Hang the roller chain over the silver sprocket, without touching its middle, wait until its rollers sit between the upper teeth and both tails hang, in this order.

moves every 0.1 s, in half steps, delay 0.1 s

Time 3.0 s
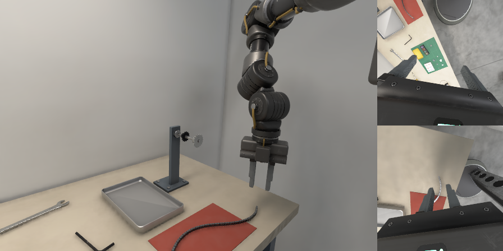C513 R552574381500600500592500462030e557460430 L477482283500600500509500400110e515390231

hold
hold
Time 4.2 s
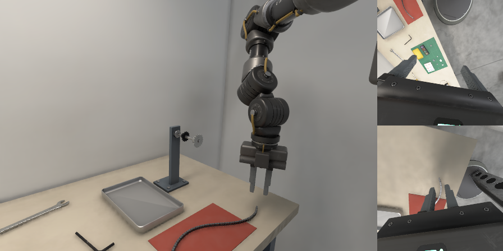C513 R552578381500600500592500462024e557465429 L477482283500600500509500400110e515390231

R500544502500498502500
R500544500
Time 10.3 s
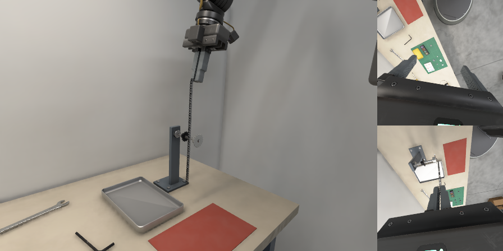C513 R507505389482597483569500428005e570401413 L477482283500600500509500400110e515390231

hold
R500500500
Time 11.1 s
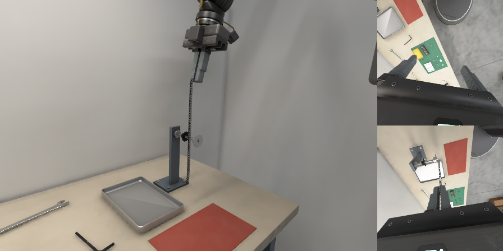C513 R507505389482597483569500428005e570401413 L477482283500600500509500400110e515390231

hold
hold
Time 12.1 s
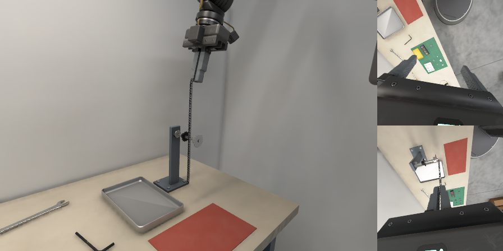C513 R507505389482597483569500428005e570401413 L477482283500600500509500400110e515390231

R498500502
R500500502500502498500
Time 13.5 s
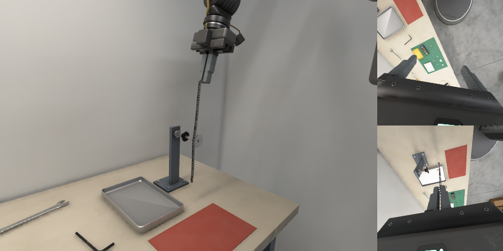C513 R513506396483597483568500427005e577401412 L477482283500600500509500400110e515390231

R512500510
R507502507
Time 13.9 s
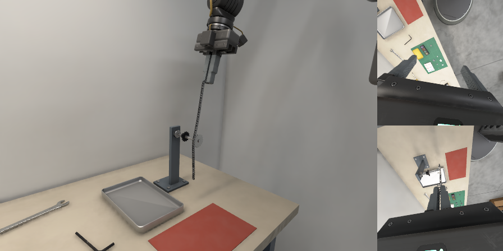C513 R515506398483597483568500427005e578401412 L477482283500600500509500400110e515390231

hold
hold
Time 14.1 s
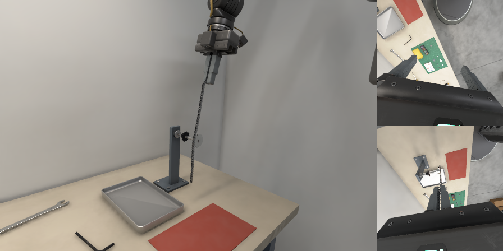C513 R515506398483597483568500427005e579400412 L477482283500600500509500400110e515390231

hold
hold
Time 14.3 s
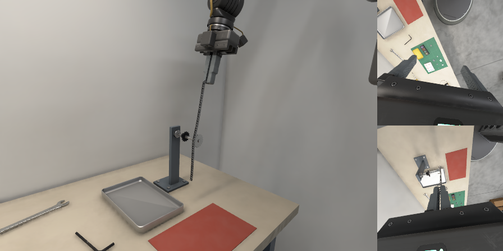C513 R515506398483597483568500427005e578400412 L477482283500600500509500400110e515390231

hold
R507502503
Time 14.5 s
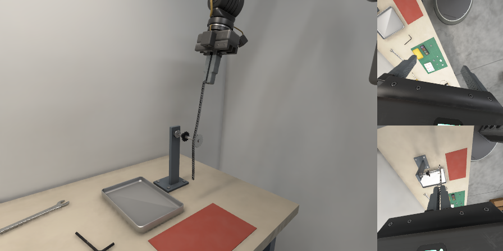C513 R515506398483597483568500427005e578400412 L477482283500600500509500400110e515390231

R513504508500498502500
R521508517
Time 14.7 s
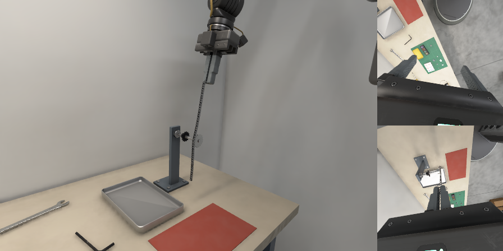C513 R516506399483597483568500427005e580401412 L477482283500600500509500400110e515390231

R530512525
R540520536498500500500
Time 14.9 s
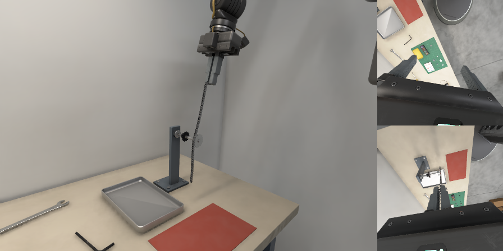C513 R518507400482597483569500428005e582401412 L477482283500600500509500400110e515390231

R548532545
R553548550497502505500
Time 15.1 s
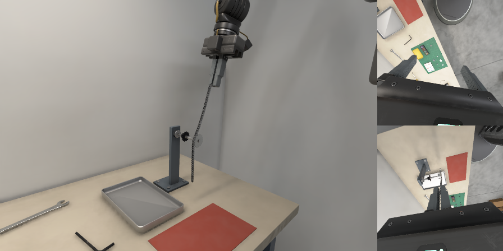C513 R522509404482597482569500428005e585403412 L477482283500600500509500400110e515390231

R555562552495502507500
R554576548493500507500
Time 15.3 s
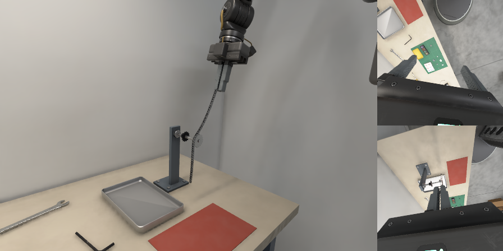C513 R527514409480596481569500427005e589406414 L477482283500600500509500400110e515390231

R550590545493500507500
R536598535493500507500
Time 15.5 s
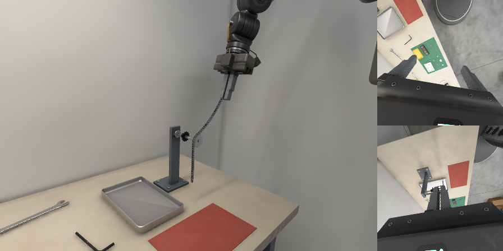C513 R532522414478595478569500427005e591412416 L477482283500600500509500400110e515390231

R526604524493500507500
R512604512493500507500
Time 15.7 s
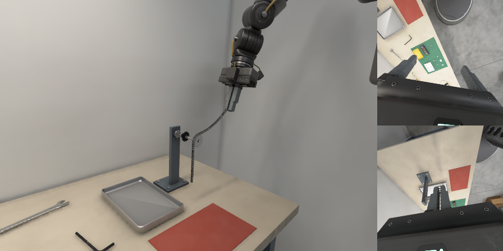C513 R536532417475594476569500427005e590419420 L477482283500600500509500400110e515390231

R502604502495500509500
R491600491495500509500
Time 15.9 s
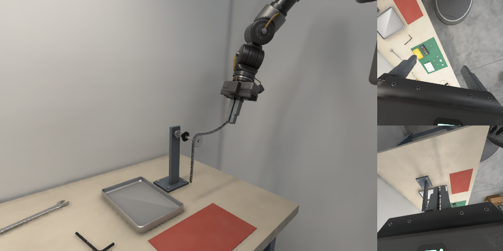C513 R537542418473592473569499427005e588427424 L477482283500600500509500400110e515390231

R483596481493500507500
R471588472493500507500
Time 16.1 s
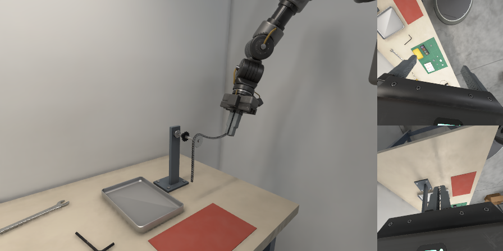C513 R536552417470591472569500428005e584434427 L477482283500600500509500400110e515390231

R462580466493500507500
R457566460493502509500
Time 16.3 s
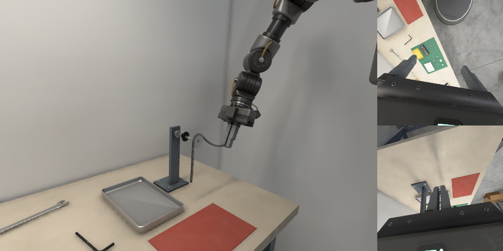C513 R533561414468590469569500428005e579442429 L477482283500600500509500400110e515390231

R457554456493502507500
R459538460497500507500
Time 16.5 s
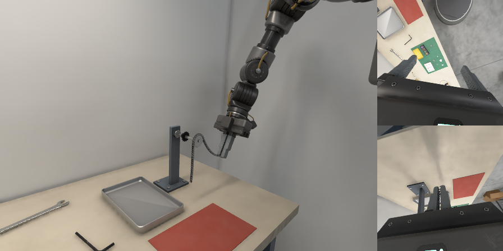C513 R528567410465588467569500427005e574447430 L477482283500600500509500400110e515390231

R462526464499500504500
R469518469
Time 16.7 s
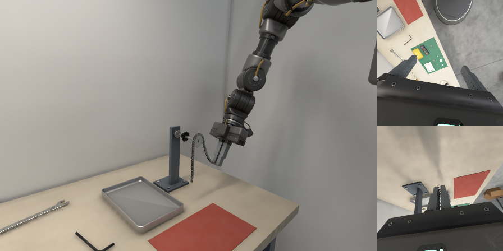C513 R524571407464587466569500427005e570451430 L477482283500600500509500400110e515390231

R475512474
R483506482
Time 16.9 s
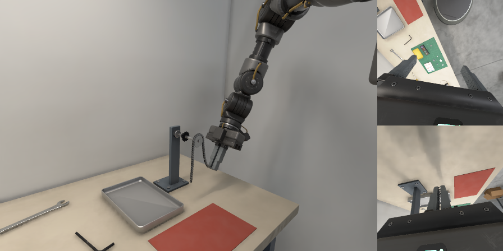C513 R521573404463586466569500427005e568453430 L477482283500600500509500400110e515390231

R491502491
R495500495
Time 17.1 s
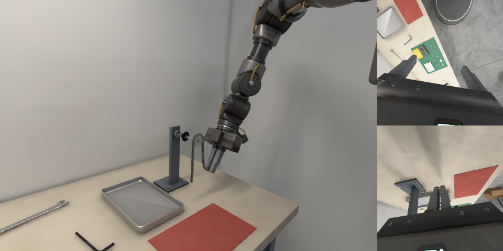C513 R520573402463587466569500427005e567453430 L477482283500600500509500400110e515390231

hold
hold
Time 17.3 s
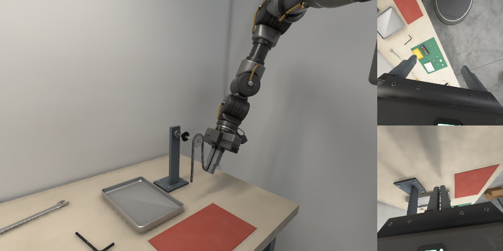C513 R519573402463586466569500427005e567453430 L477482283500600500509500400110e515390231

hold
R502500500500500500525
hold
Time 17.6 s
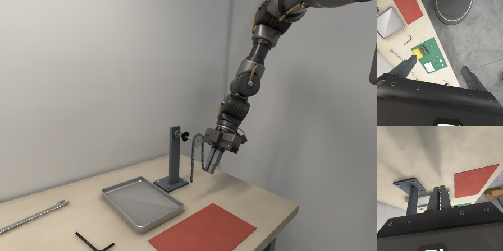C513 R519573402463586466569500427005e567453430 L477482283500600500509500400110e515390231

hold
hold
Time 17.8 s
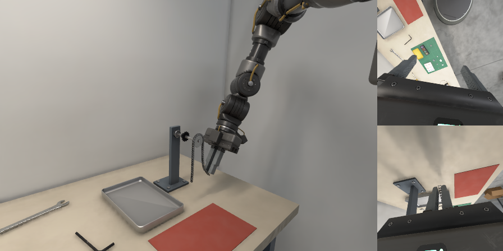C513 R519573402463586466569500427024e567453430 L477482283500600500509500400110e515390231

hold
hold
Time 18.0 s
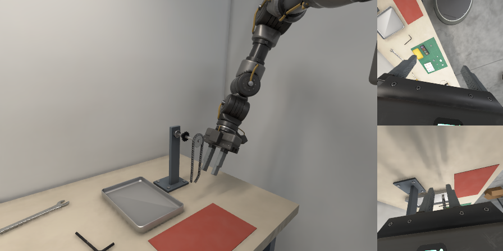C513 R520573402463586466569500427030e567453430 L477482283500600500509500400110e515390231

R503496504500500500530
R507490507
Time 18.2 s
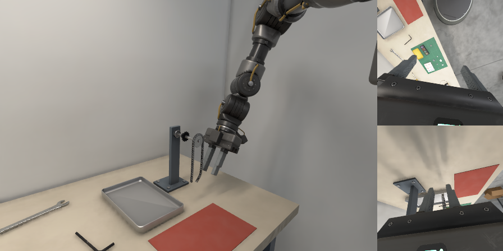C513 R520573402463586466569500427037e567453430 L477482283500600500509500400110e515390231

R517478516
R528464526
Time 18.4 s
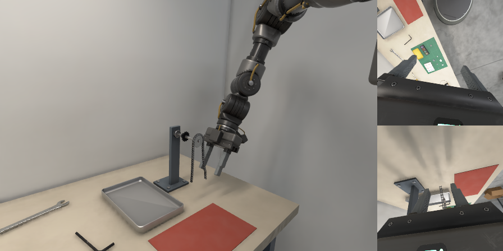C513 R520572403463586466569500427060e569452430 L477482283500600500509500400110e515390231

R541452538
R547442543
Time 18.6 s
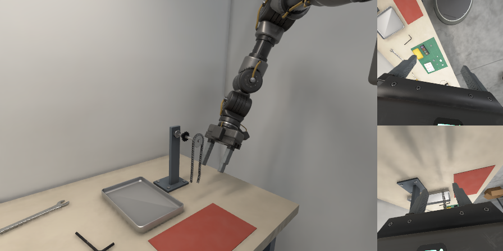C513 R523568406463587466569500427060e574447430 L477482283500600500509500400110e515390231

R550440545e561446486
R545444541e554452485
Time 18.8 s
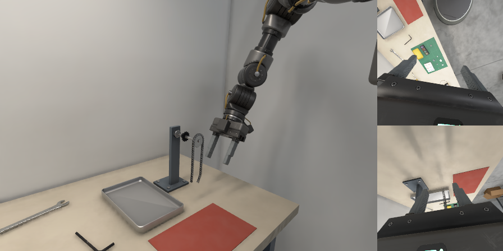C513 R528563410463587466569501427060e580442429 L477482283500600500509500400110e515390231

R536456533
R524470522
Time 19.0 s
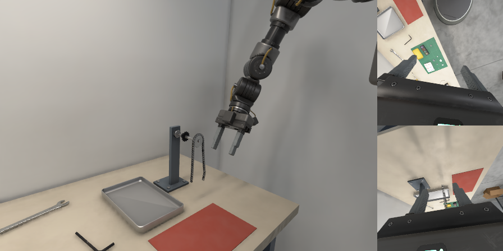C513 R532557414463587466569501427060e584438427 L477482283500600500509500400110e515390231

R512484514
R505494505
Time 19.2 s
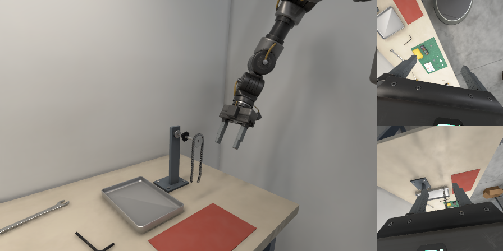C513 R535555416463586466569500427060e585436427 L477482283500600500509500400110e515390231

hold
hold
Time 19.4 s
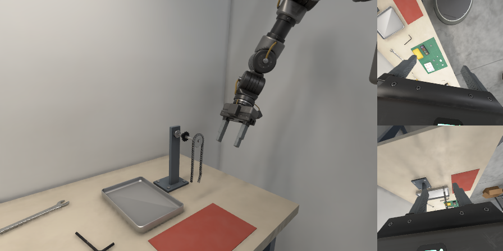C513 R535554417463586466569500427060e586436427 L477482283500600500509500400110e515390231

hold
hold
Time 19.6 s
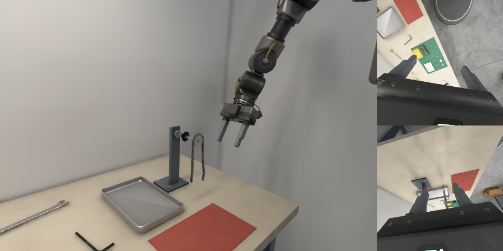C513 R535554417463586466569500427060e586436427 L477482283500600500509500400110e515390231

hold
hold
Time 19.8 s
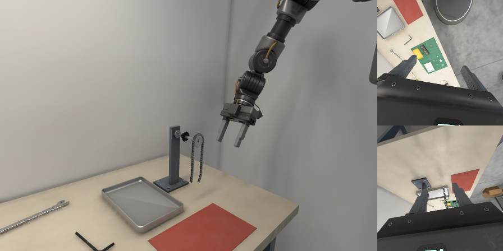C513 R535554417463586466569500427060e586436427 L477482283500600500509500400110e515390231

hold
hold
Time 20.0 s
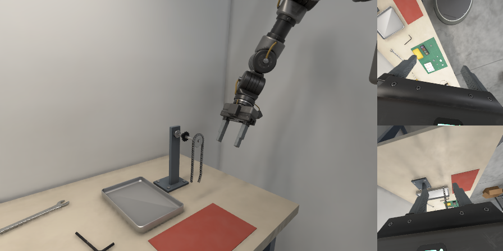C513 R535554417463586466569500427060e586436427 L477482283500600500509500400110e515390231

hold
hold
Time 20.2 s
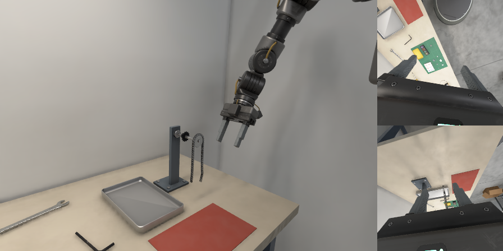C513 R535554417463586466569500427060e586436427 L477482283500600500509500400110e515390231

hold
hold
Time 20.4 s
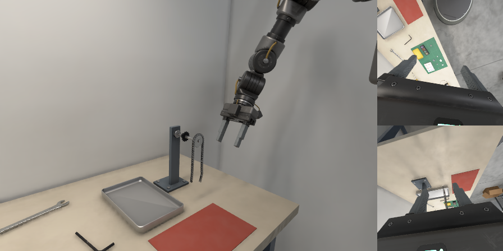C513 R535554417463586466569500427060e586436427 L477482283500600500509500400110e515390231

hold
hold
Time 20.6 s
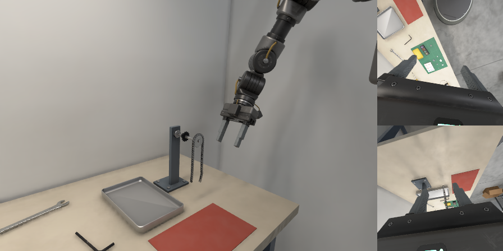C513 R535554417463586466569500427060e586436427 L477482283500600500509500400110e515390231

hold
hold
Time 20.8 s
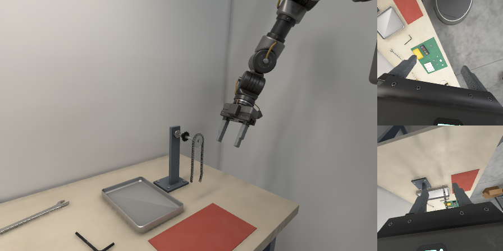C513 R535554417463586466569500427060e586436427 L477482283500600500509500400110e515390231

hold
hold
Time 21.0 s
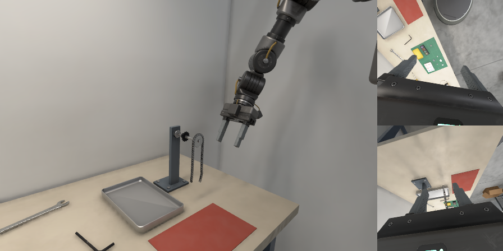C513 R535554417463586466569500427060e586436427 L477482283500600500509500400110e515390231

hold
hold
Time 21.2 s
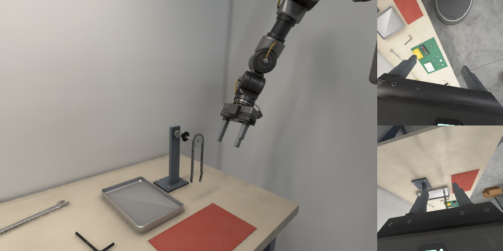C513 R535554417463586466569500427060e586436427 L477482283500600500509500400110e515390231

hold
hold
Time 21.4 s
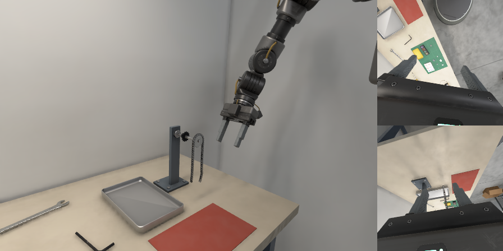C513 R535554417463586466569500427060e586436427 L477482283500600500509500400110e515390231

hold
hold
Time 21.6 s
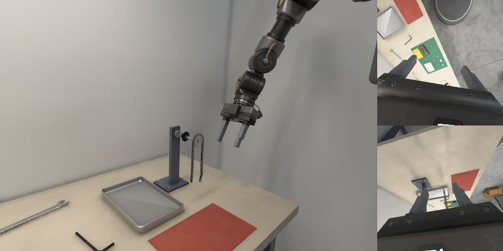C513 R535554417463586466569500427060e586436427 L477482283500600500509500400110e515390231

hold
hold
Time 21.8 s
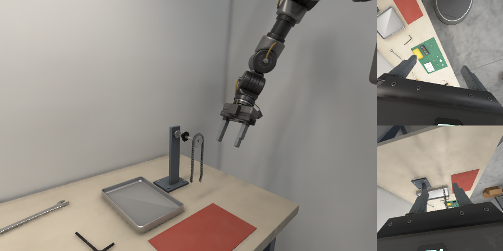C513 R535554417463586466569500427060e586436427 L477482283500600500509500400110e515390231

done
